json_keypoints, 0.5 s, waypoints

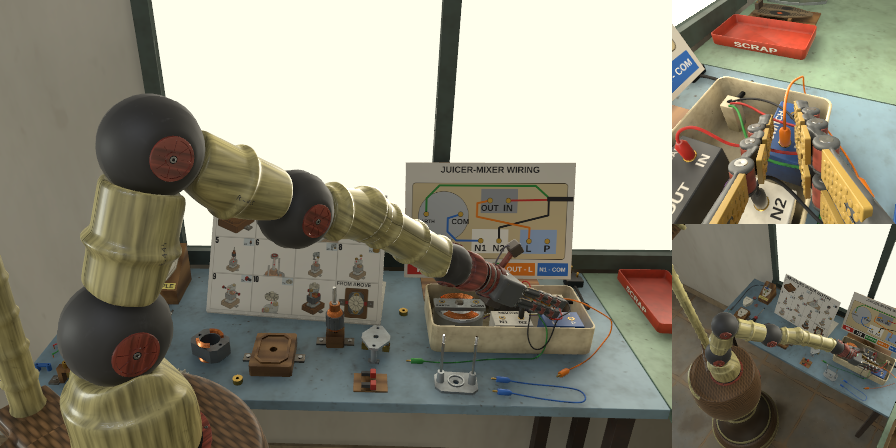R 835 -266 107, 71 -50 -49, -56 -83 3, 20. Base. Camera -227 -553 792, 70 57 -44, 63 -78 -2
{"arm": {"points": [749.5, -205.8, 166.4, 846.4, -248.9, 106.6, 823.8, -282.4, 107.8]}, "base": [0.0, 0.0, 0.000]}

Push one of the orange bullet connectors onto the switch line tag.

{"arm": {"points": [755.2, -229.3, 245.0, 832.0, -260.1, 155.9, 809.4, -292.8, 156.6]}}
